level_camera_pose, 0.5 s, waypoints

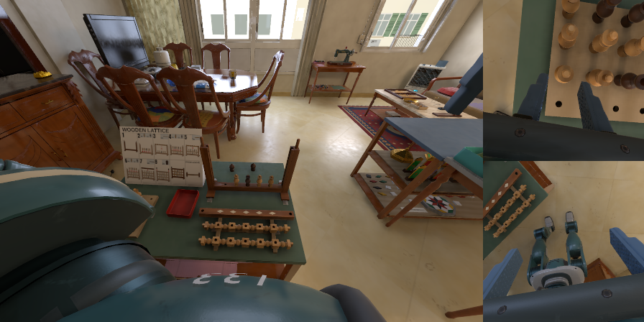R 306 70 156, 0 100 0, 86 0 -51, 110. L -474 569 313, -42 90 5, 14 1 99, 38. Base. Head 31 41. Camera 660, 0 65 76, 100 0 0
R576517289500600500586500449110 L382642328458590505514501599038 B500500500 E500500

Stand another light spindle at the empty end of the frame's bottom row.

L377654329457590505513501599038
